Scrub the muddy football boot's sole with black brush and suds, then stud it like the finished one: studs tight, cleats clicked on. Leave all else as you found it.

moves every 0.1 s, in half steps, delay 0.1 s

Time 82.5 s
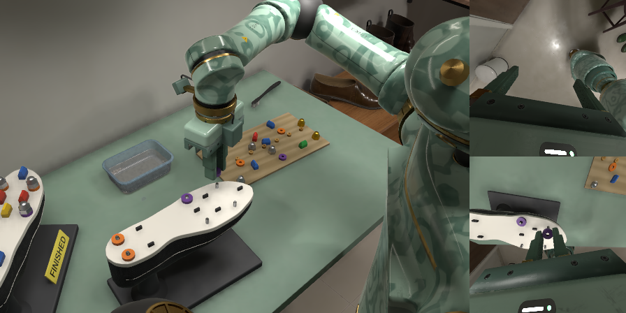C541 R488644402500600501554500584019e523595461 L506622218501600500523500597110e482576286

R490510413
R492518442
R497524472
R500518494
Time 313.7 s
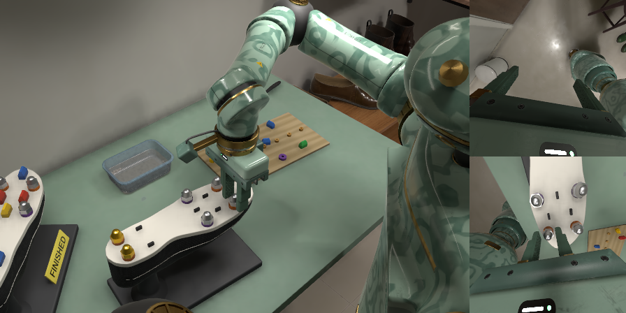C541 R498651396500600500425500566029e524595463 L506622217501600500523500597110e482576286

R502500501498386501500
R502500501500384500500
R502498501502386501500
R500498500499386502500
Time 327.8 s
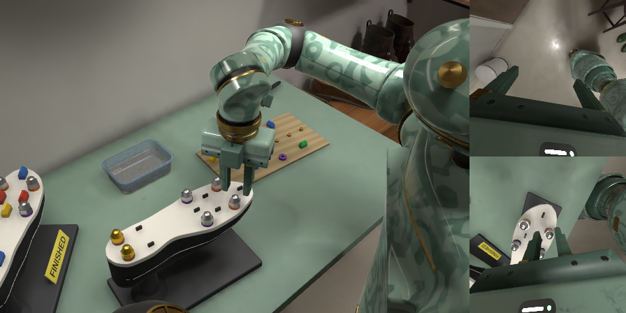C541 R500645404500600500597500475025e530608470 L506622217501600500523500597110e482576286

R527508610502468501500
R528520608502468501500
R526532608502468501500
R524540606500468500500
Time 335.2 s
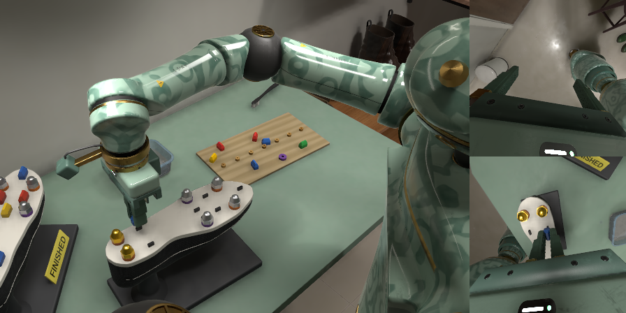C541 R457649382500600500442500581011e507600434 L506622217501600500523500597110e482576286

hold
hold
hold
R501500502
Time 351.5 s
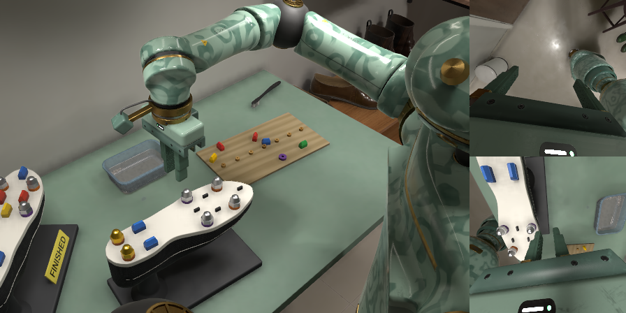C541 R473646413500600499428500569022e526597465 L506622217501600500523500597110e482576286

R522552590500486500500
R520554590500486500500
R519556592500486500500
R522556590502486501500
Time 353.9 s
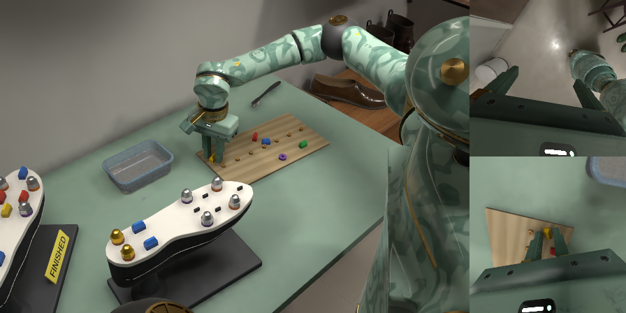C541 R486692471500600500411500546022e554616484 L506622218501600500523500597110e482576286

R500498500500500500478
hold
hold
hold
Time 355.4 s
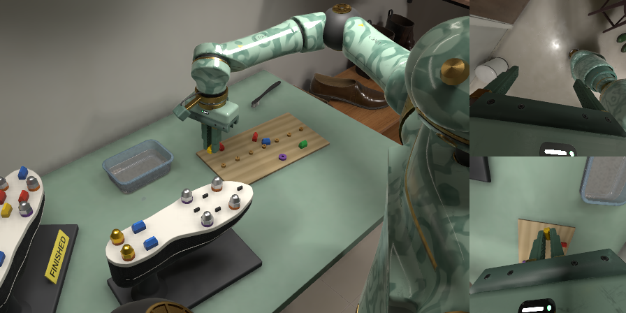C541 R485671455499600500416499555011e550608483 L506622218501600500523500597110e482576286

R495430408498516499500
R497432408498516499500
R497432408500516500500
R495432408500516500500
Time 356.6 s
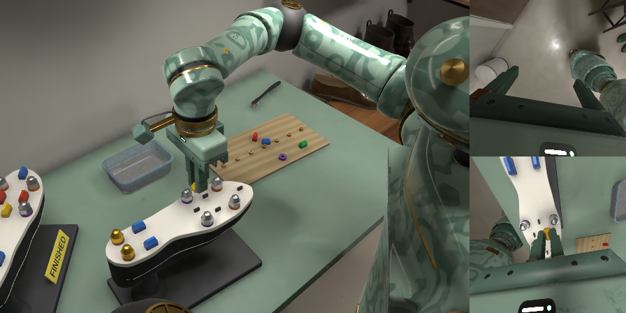C541 R482645394500600500441500581011e518598455 L506622217501600500523500597110e482576286

R500522494
R500508500
hold
hold
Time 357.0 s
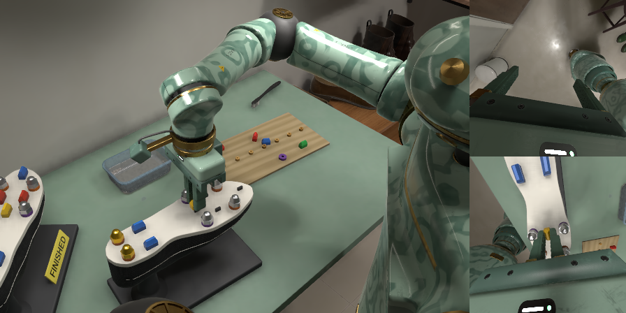C541 R481649393500600500442500581011e517600454 L506622218501600500523500597110e482576286

hold
R501504502
R502508501
R502510501
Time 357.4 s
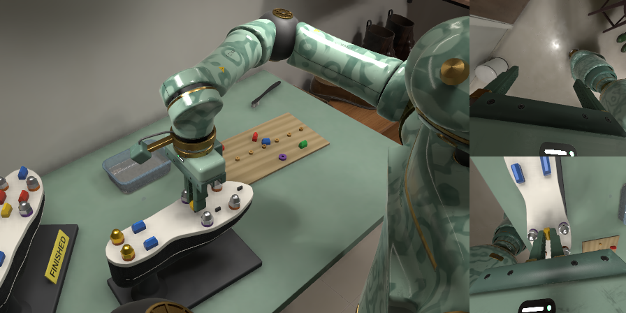C541 R481650393500600500442500581011e517601455 L506622217501600500523500597110e482576286

R502510501
R502510501
R502508501
R500506500
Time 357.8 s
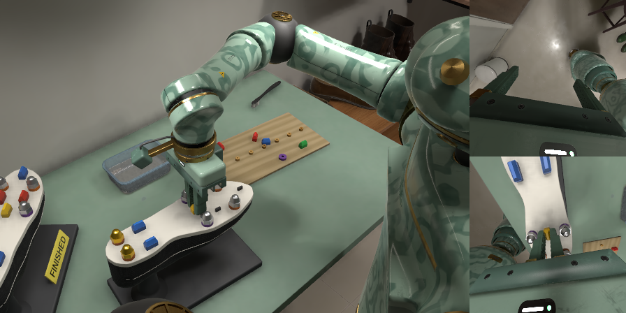C541 R481652393500600500442500581011e517602455 L506622217501600500523500597110e482576286

R500502500
hold
hold
R500506500
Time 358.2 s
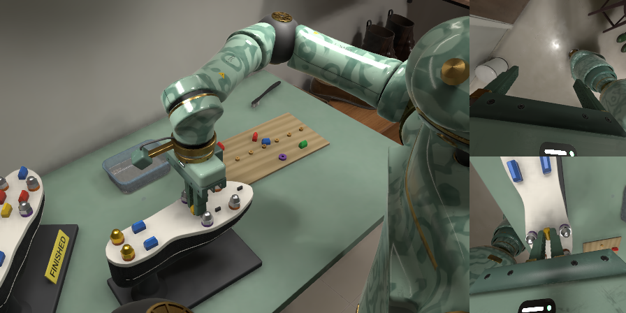C541 R481652393500600500442500581011e517602455 L506622217501600500523500597110e482576286

R500512500
R502516501
R502520501
R502522501
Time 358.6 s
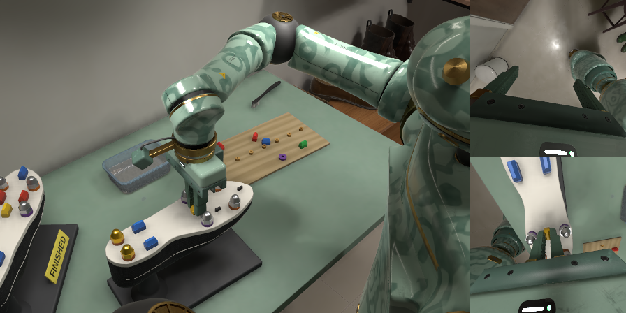C541 R481652393499600500442499581011e517602455 L506622217501600500523500597110e482576286

R502520501
hold
hold
R502508501
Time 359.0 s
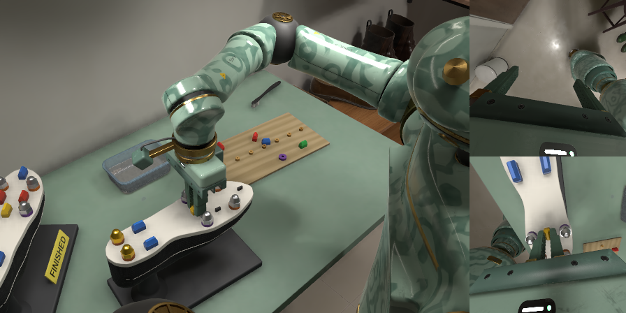C541 R481652393499600500442499581011e517602455 L506622217501600500523500597110e482576286

R502498501
R502496501
R502494501
hold
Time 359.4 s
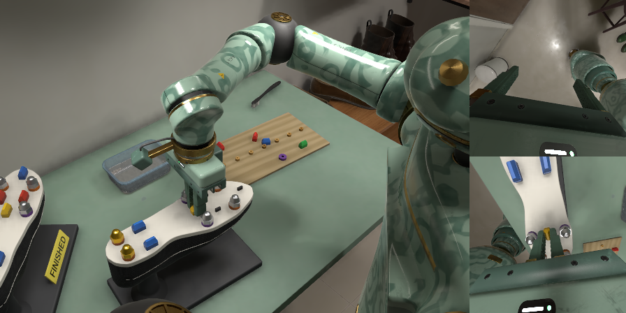C541 R481652393500600500442500581011e517602455 L506622217501600500523500597110e482576286

hold
R502498501
hold
hold
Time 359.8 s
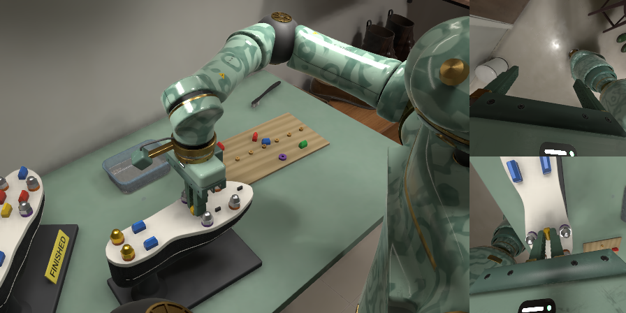C541 R481652393500600500442500581011e517602455 L506622217501600500523500597110e482576286

hold
R502498501500500500500
hold
hold
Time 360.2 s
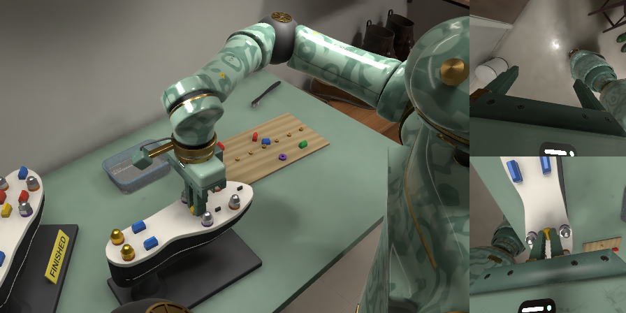C541 R481652393499600500442500581011e517602455 L506622217501600500523500597110e482576286

hold
R502498501500500500510
R502498501500500500507
hold
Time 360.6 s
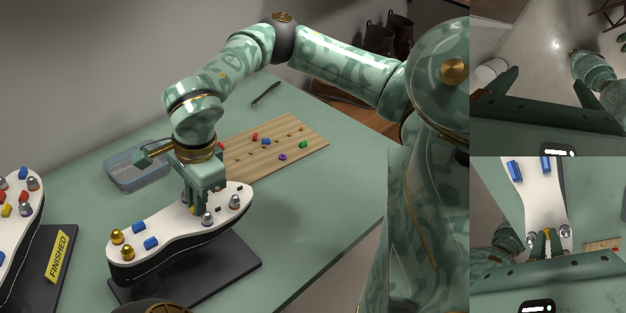C541 R481652393499600500442500581018e517602455 L506622217501600500523500597110e482576286

R500500500
R500496500
R502480501
R502464507500504500500
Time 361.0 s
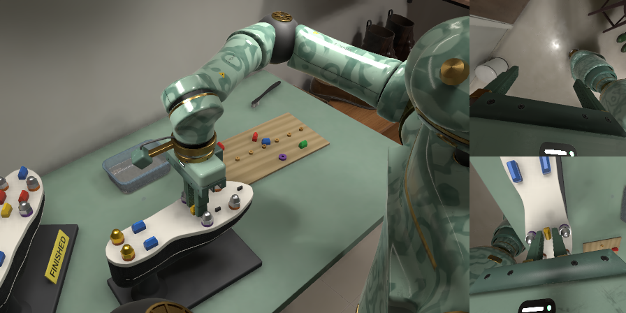C541 R481651393500600500442500581018e517601455 L506622217501600500523500597110e482576286

R504462532500514500500
R507470560501526498504
R508484579500534500500
R509494585500538500500
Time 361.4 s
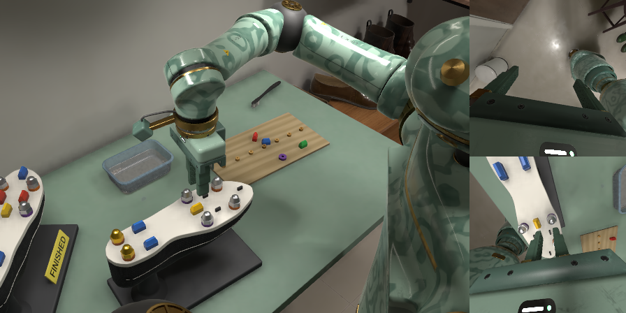C541 R482645404500600500456500590022e523598462 L506622217501600500523500597110e482576286

R509500585500540500500
R509504585501540498500
R509518583501538498500
R508532579500538500500
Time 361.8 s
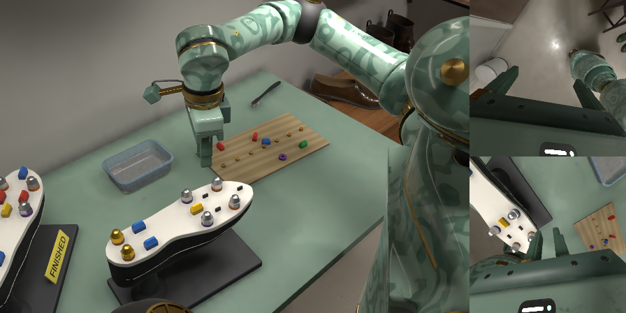C541 R484646421500600499484501599022e534600473 L506622217501600500523500597110e482576286

R509542577502538501500
R508542574502538501500
R508542574500540500500
R508542574500540500500
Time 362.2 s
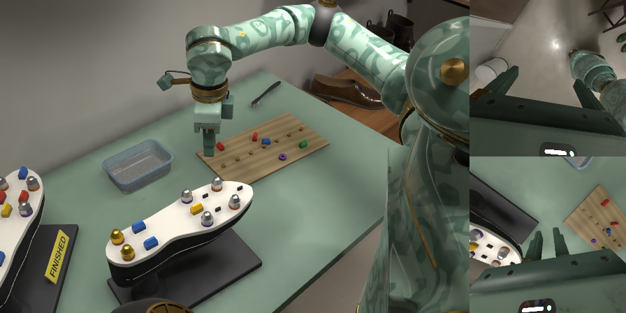C541 R486655437500600499512501599022e544606480 L506622217501600500523500597110e482576286

R508542574500538500500
R507542576500538500500
R507542576502540501500
R508544574502540501500
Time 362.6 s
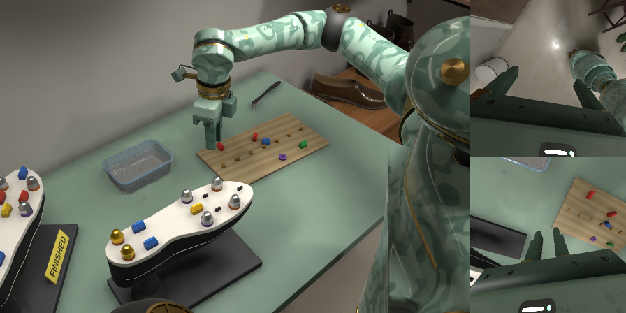C541 R488664453500600500540501592022e553611484 L506622218501600500523500597110e482576286

R509544575500538500500
R509542575500538500500
R508542574500538500500
R506542574500538500500
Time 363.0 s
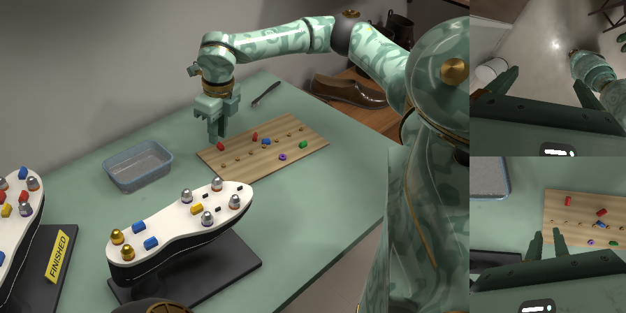C541 R490674469500600499564500577022e560615486 L506622218501600500523500597110e482576286

R506546572500538500500
R507548562502534501500
R506544541502522501500
R503536519502510501500
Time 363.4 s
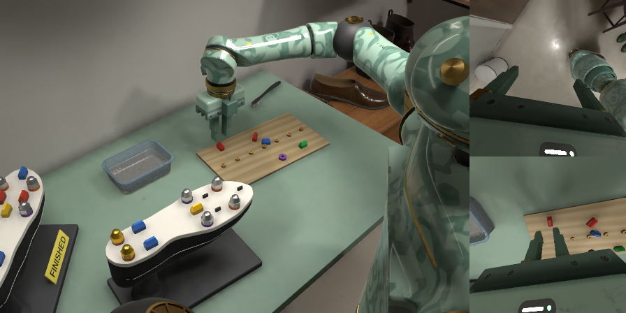C541 R491684482500600500580500560022e562618486 L506622218501600500523500597110e482576286

R500520506
R500506500500500500500
hold
hold
R501508498
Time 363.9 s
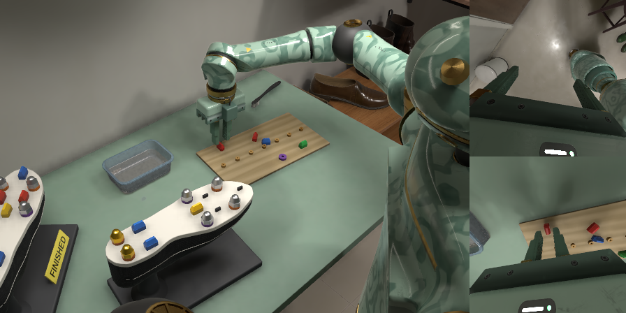C541 R491686483500600500581500559022e562619486 L506622218501600500523500597110e482576286

R501518498
R500524500
R500524500
R500514500
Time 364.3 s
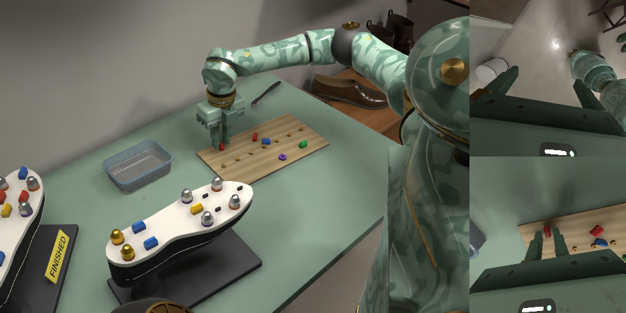C541 R491691482500600500581500559022e561621486 L506622218501600500523500597110e482576286

hold
hold
R502500499500500500478
hold
hold
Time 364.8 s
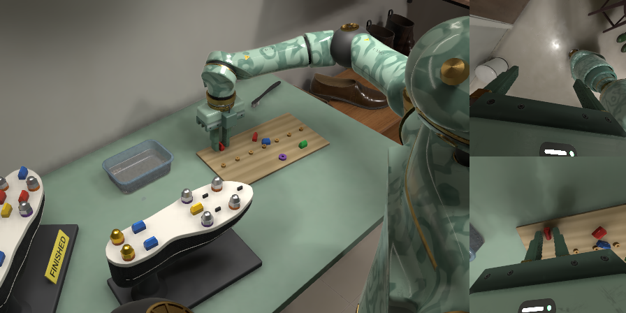C541 R491692482500600500581500559011e561621486 L506622217501600500523500597110e482576286

hold
R500498500
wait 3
R500482500
R501462496500498500500
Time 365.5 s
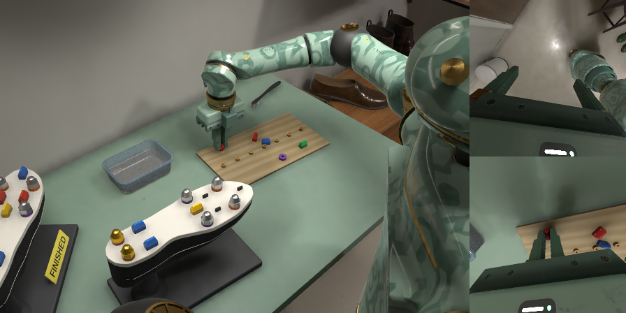C541 R491690482500600500581500559011e561621486 L506622218501600500523500597110e482576286

R501444480500488500500
R498436458500476500500
R496440443500468500500
R496450435500464500500
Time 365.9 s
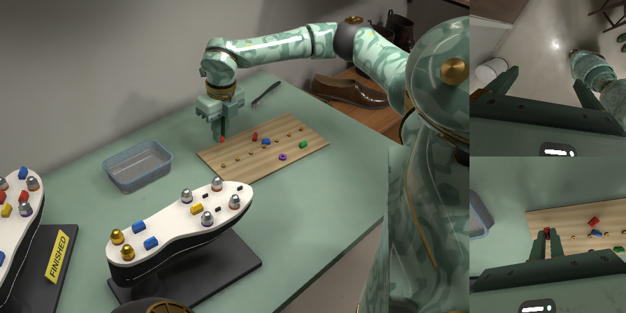C541 R490678475500600500571500570011e561617486 L506622217501600500523500597110e482576286

R497456431500460500500
R498456429500460500500
R497456431500460500500
R495456431500460500500
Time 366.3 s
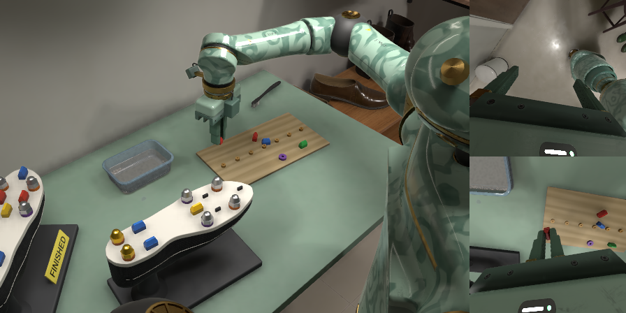C541 R489669460500600501548500588011e557613485 L506622217501600500523500597110e482576286

R495456431498460499500
R498456429498460499500
R497456431500462500500
R497456431500462500500
